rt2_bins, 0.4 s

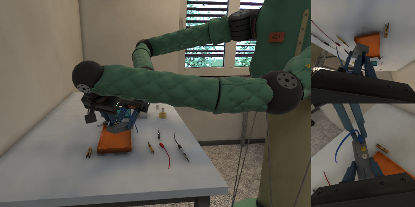R 761 -314 111, 63 13 -76, 30 -95 8, 39. L 823 -299 152, -50 -38 -77, 48 -87 11, 11. Camera 1205 355 402, -65 -72 -26, -74 67 0

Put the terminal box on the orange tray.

0 127 125 128 128 128 130 252 132 127 137 127 128 125 255
